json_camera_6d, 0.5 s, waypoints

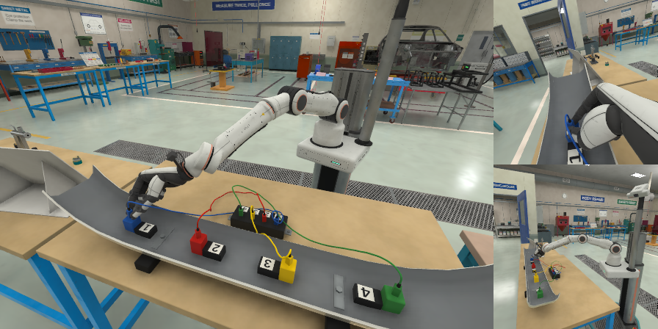R -357 148 710, -48 86 -18, -78 -32 53, 0, tips 24 53 176, 22 82 178, 10 64 89, -15 61 79, -31 60 72. Base. Camera 580, 2 -88 -48
{"arm": {"position": [-0.357, 0.148, 0.710], "rotation": [-0.395, -0.397, -0.828, -0.784, -0.325, 0.529], "gripper": 0.000, "thumb": [0.024, 0.053, 0.176], "index": [0.022, 0.082, 0.178], "middle": [0.010, 0.064, 0.089], "ring": [-0.015, 0.061, 0.079], "little": [-0.031, 0.060, 0.072]}, "base": [0.000, 0.000, 0.000]}

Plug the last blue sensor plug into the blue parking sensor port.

{"arm": {"position": [-0.359, 0.146, 0.709], "rotation": [-0.405, -0.386, -0.829, -0.785, -0.318, 0.532], "gripper": 0.000, "thumb": [0.023, 0.062, 0.173], "index": [0.024, 0.072, 0.175], "middle": [0.010, 0.065, 0.088], "ring": [-0.014, 0.062, 0.079], "little": [-0.030, 0.059, 0.072]}, "base": [0.000, 0.000, 0.000]}
